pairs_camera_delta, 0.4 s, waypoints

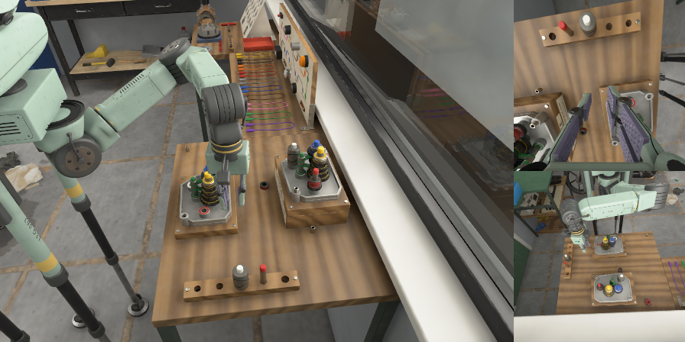R -56 63 779, 3 76 65, -100 -2 6, 26. Base. Camera 708, -3 -76 -65

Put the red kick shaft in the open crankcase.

position x=+68 y=+125 z=-64 rotation rx=-0.5 ry=-6.4 rz=-6.2 | base forward=+0 left=+0 turn_left=+0.0
